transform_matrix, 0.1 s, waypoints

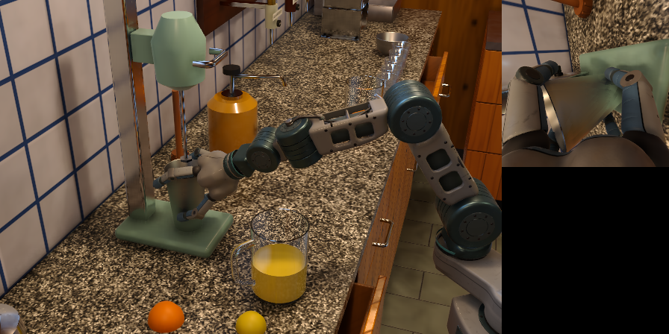R 625 -465 120, 55 -58 -60, 22 80 -56, 114, tips 0 -74 160, 59 0 163, 0 59 163, -69 0 161. Camera 826 715 834, -25 -84 -48, -96 29 -1
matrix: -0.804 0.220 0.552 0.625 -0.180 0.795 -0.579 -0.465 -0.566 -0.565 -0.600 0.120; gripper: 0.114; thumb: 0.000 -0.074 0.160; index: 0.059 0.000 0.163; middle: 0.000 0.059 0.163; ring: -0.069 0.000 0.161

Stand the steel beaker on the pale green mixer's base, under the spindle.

matrix: -0.806 0.223 0.548 0.624 -0.172 0.797 -0.579 -0.464 -0.566 -0.561 -0.604 0.120; gripper: 0.099; thumb: 0.000 -0.072 0.160; index: 0.057 -0.001 0.163; middle: 0.000 0.057 0.163; ring: -0.066 -0.001 0.161
